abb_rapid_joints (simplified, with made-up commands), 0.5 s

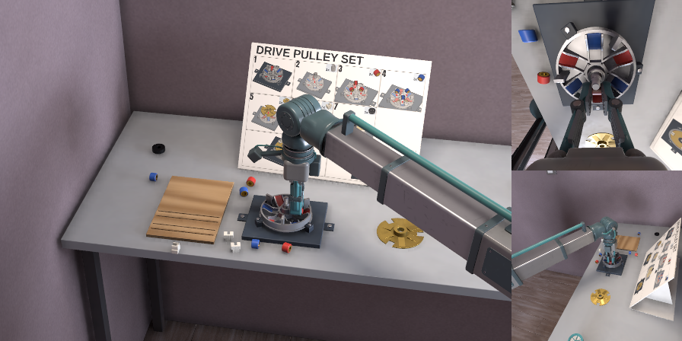R joints 37 93 193 132 0 -93 -39, 673 -476 54, 0 0 -100, 3 -100 0, 14. Torso joints 525. Base. Camera 457 972 1185, 17 -80 -58, -98 -20 0
MoveAbsJ [37.4,93.4,193.0,132.4,0.0,-93.4,-39.0], v10, fine, tool0;
g_MoveTo 14.2;
Set_torso [525.0];
Set_base [0.0,0.0,0.0];

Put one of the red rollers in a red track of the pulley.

MoveAbsJ [37.4,93.9,193.2,132.7,0.0,-93.9,-38.8], v10, fine, tool0;
g_MoveTo 29.2;
Set_base [-0.1,0.0,0.0];
